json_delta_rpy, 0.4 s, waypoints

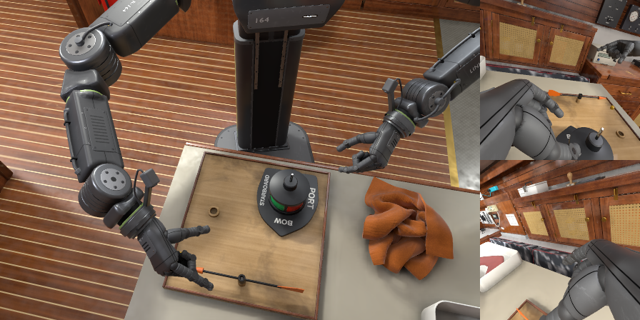R 674 -235 219, 2 83 -56, 100 -1 3, 61, tips 13 -11 103, 13 89 104, 5 37 62, -8 34 56, -18 33 50. L 486 60 182, -14 -81 -57, -99 17 0, 24, tips 13 -14 104, 13 -64 105, 5 -36 62, -9 -33 55, -18 -33 50. Base. Camera 878 -192 842, -53 5 -85, 11 99 -1

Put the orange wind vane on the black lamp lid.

{"right": {"position": {"x": -0.6, "y": 5.7, "z": 2.7}, "rotation": {"roll": 2.2, "pitch": 1.8, "yaw": 0.5}, "thumb": {"thumb_x": -0.2, "thumb_y": 0.3, "thumb_z": 0.1}, "index": {"index_x": 0.4, "index_y": 0.1, "index_z": 0.4}, "middle": {"middle_x": 0.2, "middle_y": -0.5, "middle_z": 0.5}, "ring": {"ring_x": -0.1, "ring_y": 0.1, "ring_z": -0.1}, "little": {"little_x": 0.7, "little_y": 0.0, "little_z": 0.6}}, "left": {"position": {"x": 0.3, "y": -0.2, "z": 0.0}, "thumb": {"thumb_x": 0.3, "thumb_y": 0.7, "thumb_z": 0.0}, "middle": {"middle_x": 0.0, "middle_y": 0.0, "middle_z": 0.1}, "ring": {"ring_x": 0.0, "ring_y": -0.2, "ring_z": -0.6}, "little": {"little_x": 0.2, "little_y": 0.1, "little_z": 0.0}}}
